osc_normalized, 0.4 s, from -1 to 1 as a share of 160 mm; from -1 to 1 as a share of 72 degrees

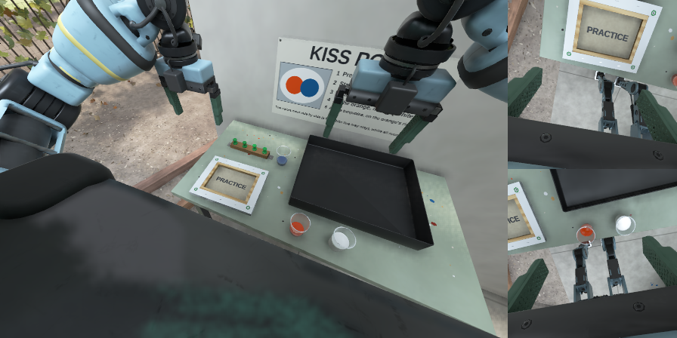R 427 -68 357, 0 0 -100, 0 -100 0, 110. L 418 301 325, 0 0 -100, 0 -100 0, 110. Base. Head 22 51. Camera 118 27 570, 59 24 -78, 37 -93 0

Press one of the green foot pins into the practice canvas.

[0.001, -0.002, -0.001, 0.000, 0.000, 0.000, -1.00, 0.000, 0.000, 0.000, 0.002, 0.002, 0.000, -1.00, 0.131, -0.165, -0.012, 0.000, 0.000]
